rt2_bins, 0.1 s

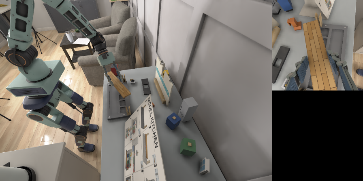R 501 -11 145, 31 -48 -82, -85 -53 0, 55. Base. Camera 641 -626 698, -1 68 -73, 100 -4 -5

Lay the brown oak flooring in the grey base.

0 122 120 120 127 128 113 171 128 128 128
